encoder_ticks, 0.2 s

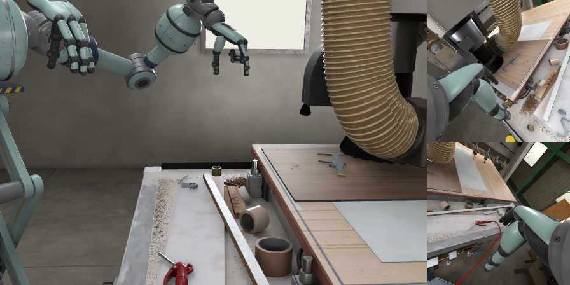R joints 108 13 -80 112 -106 102 -84, 451 51 365, 0 0 -100, 100 0 0, 96, tips 15 -12 123, 21 106 124, 4 106 125, -13 107 122. L joints -13 65 57 109 68 -97 11, 379 605 315, 2 -3 -100, -96 -29 -2, 50, tips 15 -2 125, 15 -92 126, 6 -44 74, -10 -40 66. Torso joints 370. Camera 1225 -433 439, -64 73 -24, 75 66 1
3276,2194,1134,3322,838,3205,1090,96,15,-12,123,21,106,124,4,106,125,-13,107,122,1897,2792,2698,3285,2820,939,2173,50,15,-2,125,15,-92,126,6,-44,74,-10,-40,66,370

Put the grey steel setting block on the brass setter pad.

3276,2194,1134,3322,838,3205,1089,96,15,-12,123,21,106,124,4,106,125,-13,107,122,1915,2834,2663,3191,2773,985,2215,49,15,-3,125,15,-91,125,7,-43,74,-10,-40,67,370
